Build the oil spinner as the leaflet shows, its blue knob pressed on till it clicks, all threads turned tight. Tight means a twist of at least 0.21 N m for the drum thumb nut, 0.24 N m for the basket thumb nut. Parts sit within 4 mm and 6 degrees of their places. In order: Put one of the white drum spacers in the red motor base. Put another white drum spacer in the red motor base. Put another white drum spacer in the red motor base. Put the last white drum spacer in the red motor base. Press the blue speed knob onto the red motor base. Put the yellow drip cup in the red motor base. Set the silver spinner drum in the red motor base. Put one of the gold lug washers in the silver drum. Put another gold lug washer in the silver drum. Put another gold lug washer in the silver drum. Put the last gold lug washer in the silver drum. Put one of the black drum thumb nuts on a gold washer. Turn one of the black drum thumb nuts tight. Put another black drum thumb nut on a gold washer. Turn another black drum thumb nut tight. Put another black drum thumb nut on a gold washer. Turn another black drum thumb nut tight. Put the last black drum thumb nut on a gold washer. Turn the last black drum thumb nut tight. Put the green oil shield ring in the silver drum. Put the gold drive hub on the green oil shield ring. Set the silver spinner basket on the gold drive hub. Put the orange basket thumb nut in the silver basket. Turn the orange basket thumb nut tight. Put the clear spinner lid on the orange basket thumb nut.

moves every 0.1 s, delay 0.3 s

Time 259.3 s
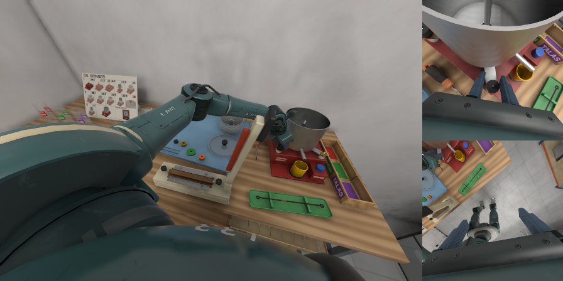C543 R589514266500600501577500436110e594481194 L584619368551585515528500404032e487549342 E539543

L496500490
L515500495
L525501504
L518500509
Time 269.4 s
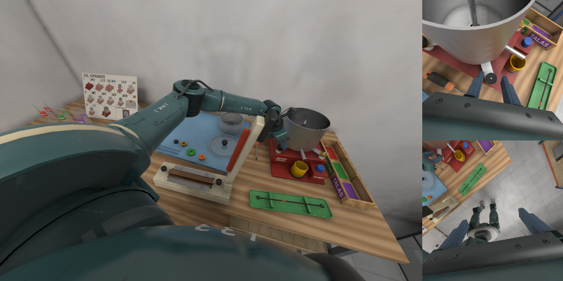C543 R589514266500600500577500436110e595481194 L579611366552585505508501400043e478545346 E539543

L435508518498503514500
L435508518499503514500
Re500501500 L434508518499502515500e473493501
L434507518499502515500e476494500
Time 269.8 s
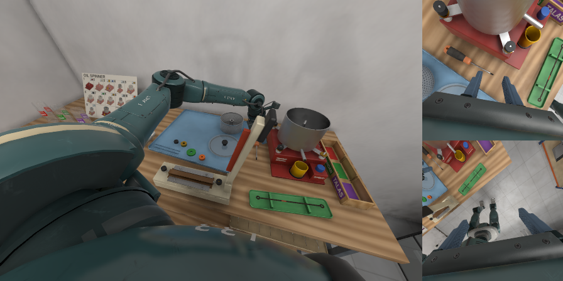C543 R589514266500600500577500436110e595481194 L552613374534594502505500400044e463542348 E539543

L435506519499502514500e477495499
L434506519499502514500
L434507519500501515500
L435507519500501515500
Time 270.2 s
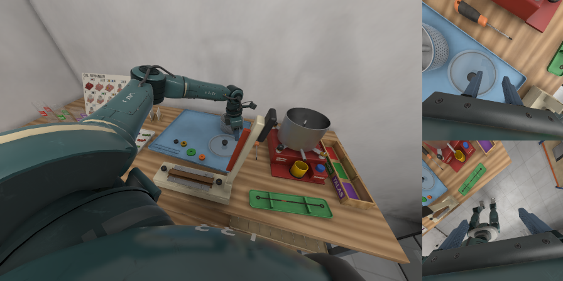C543 R589514266500600500577500436110e595481194 L523616383513599500501500400044e451539348 E539543

L435506519500502514500
L435506518500501514500
L435505518500501514500
L436506519500501514500
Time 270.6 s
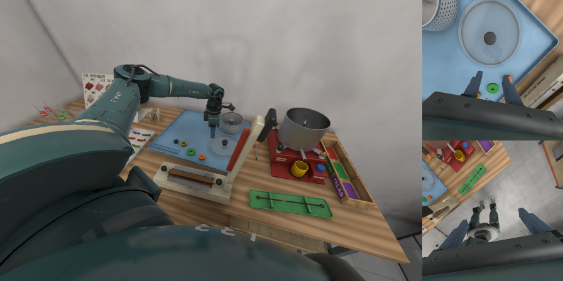C543 R589514266500600500577500436110e595481194 L497619390494600499500499400044e444539347 E539543

L441510517500501513500e495503500
L449514514500501512500
L467519509500501508500
L486522504
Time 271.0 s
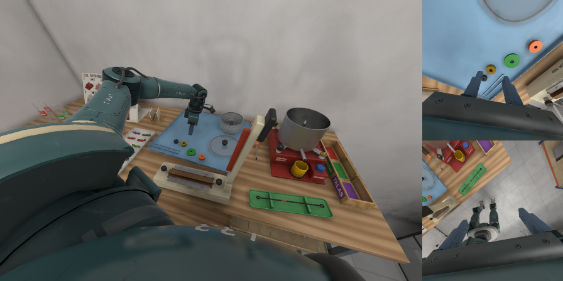C543 R589514266500600500577500436110e595481194 L468621399473596500498499400044e437540346 E539543

L496514501
hold
hold
hold
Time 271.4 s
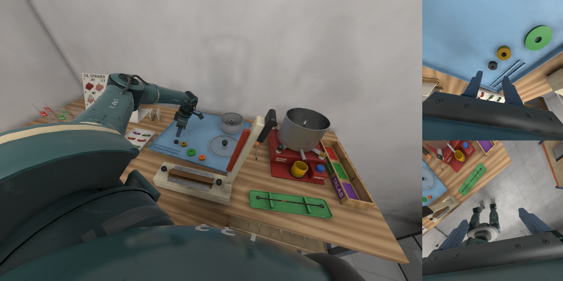C543 R589515266500600500577500436110e595481194 L453630403462593500497498400044e438545346 E539543

hold
hold
L501500501
hold
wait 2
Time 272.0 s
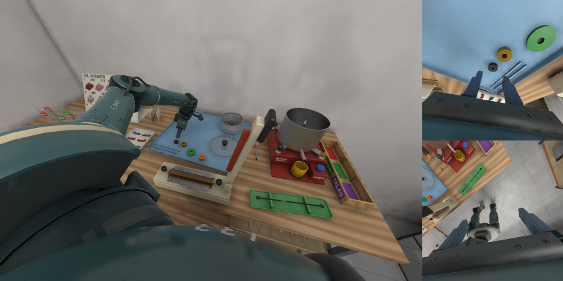C543 R589515266500600500577500436110e595481194 L453631403462593500497499400044e438545346 E539543

L495511499501500500500
L491521499
L489524499501499500500
L491522500
L493517500
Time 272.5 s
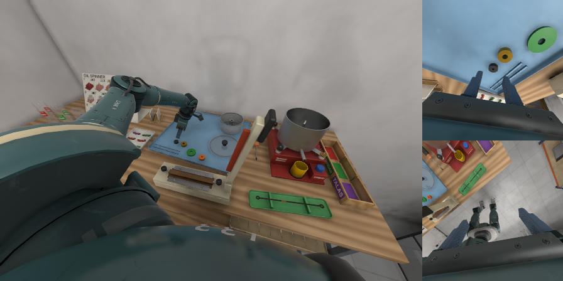C543 R589515266500600500577500436110e595481194 L452632403462593500497499400044e438546346 E539543

L495512500
L496508500
L498505500500500500460
L500502500500500500460
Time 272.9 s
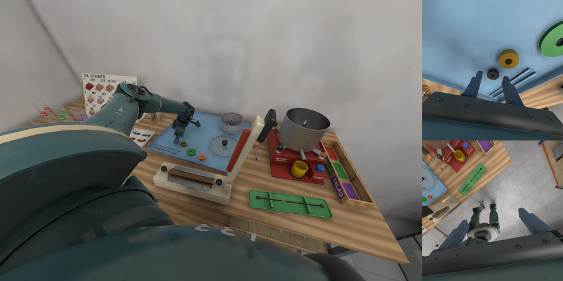C543 R589515266500600500577500436110e595481194 L448643403462593501498500400044e440552346 E539543

L500501500500500500461
hold
hold
hold
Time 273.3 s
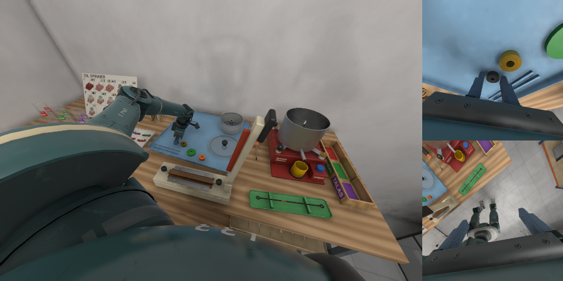C543 R589515266500600500577500436110e595481194 L447645403462593501498500400026e440553346 E539543

L500498500
L501485500
L502469499
L507456498500497500500
L513447498500495500500
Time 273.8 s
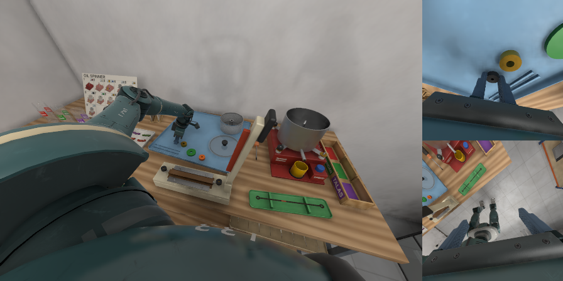C543 R589515266500600500577500436110e595481194 L447644403462593501498500400025e440552346 E539543

L517442498500495500500
L518441497500495500500e499474500
L518442497499495500500
L518441497499495500500
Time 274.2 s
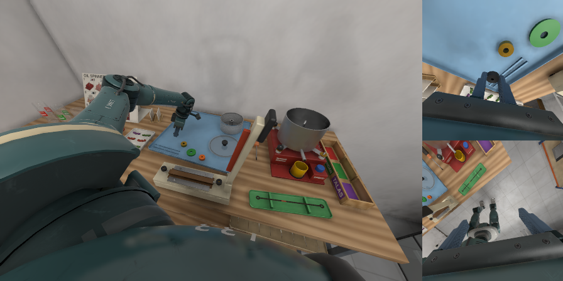C543 R589514266500600500577500436110e595481194 L450626402463593500501500400025e434543345 E539543

L518442497499495500500
L518443498500497501500
L518442498500498501500
L518442498500498500500
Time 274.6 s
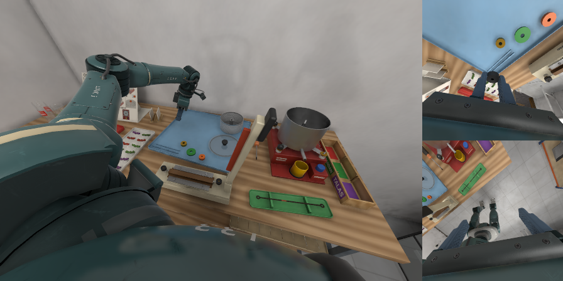C543 R589514266500600500577500436110e595481194 L458599401463593497509500400025e434532344 E539543

L518441498500498500500
L517443497
L516446498500499500500e524475496
L515451498e528469493
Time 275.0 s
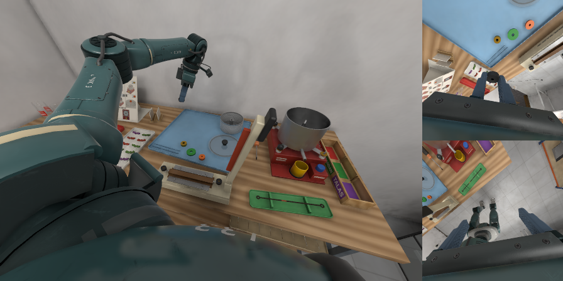C543 R589514266500600500577500436110e595481194 L466573400463593496513501401025e439523344 E539543

L512462499e527473492
L508472499e521480493
L504487500e512490496
L501497500
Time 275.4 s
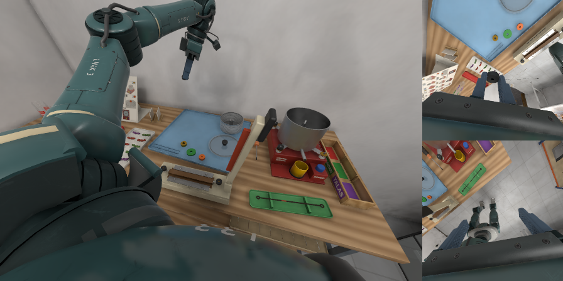C543 R588514266500600500577500436110e595481194 L473549399463593495515500401025e450512342 E539543

hold
hold
B501499499
B502497495
